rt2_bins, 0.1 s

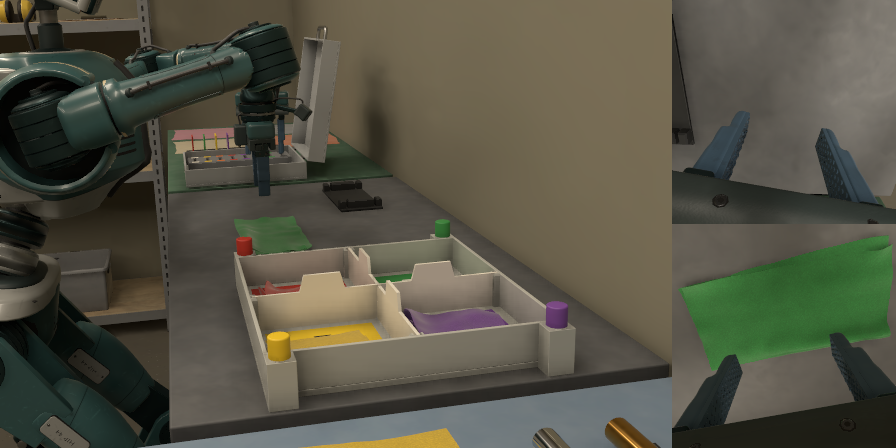R 359 96 99, 0 2 -100, 1 -100 -2, 78. L 392 349 125, -1 -1 -100, -99 17 1, 60. Base. Camera 232 -1376 401, 17 95 -25, 98 -19 -4

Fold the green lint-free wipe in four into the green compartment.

0 130 126 121 128 128 128 73 128 128 128 128 128 128 117 128 128 128
